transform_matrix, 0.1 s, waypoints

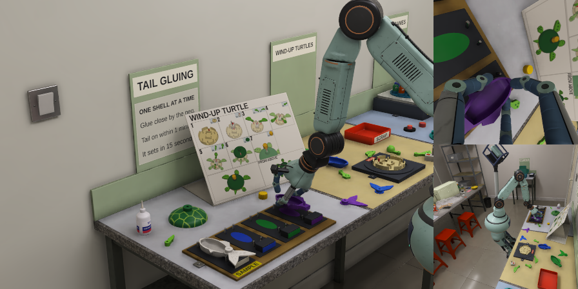R 454 12 60, 58 -18 -80, 15 -94 32, 41, tips 0 -34 146, 15 9 142, -29 18 147. Base. Camera -163 1538 823, 45 -82 -34, -88 -47 -3
matrix: 0.802 0.147 0.579 0.454 0.301 -0.937 -0.179 0.012 0.516 0.318 -0.795 0.060; gripper: 0.041; thumb: 0.000 -0.034 0.146; index: 0.015 0.009 0.142; middle: -0.029 0.018 0.147
base: 0.000 0.000 0.000

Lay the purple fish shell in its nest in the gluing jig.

matrix: 0.802 0.146 0.579 0.454 0.300 -0.937 -0.180 0.011 0.516 0.318 -0.795 0.051; gripper: 0.026; thumb: 0.000 -0.023 0.143; index: 0.015 0.009 0.141; middle: -0.019 0.002 0.142
